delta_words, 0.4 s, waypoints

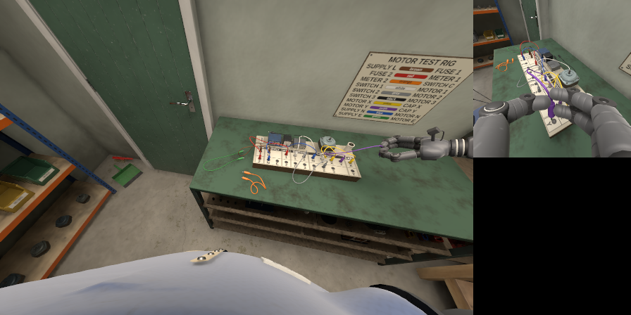R 615 516 449, -66 58 48, 63 7 77, 1, tips 0 -14 158, 15 5 160, -15 13 160. Base. Camera 752, -1 79 62, 100 1 0

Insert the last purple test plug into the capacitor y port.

R left 2 down 94 away 6 tipaway 15 cw 13 tipleft 18 close 1t500505497i500496498m500494497 B500500500
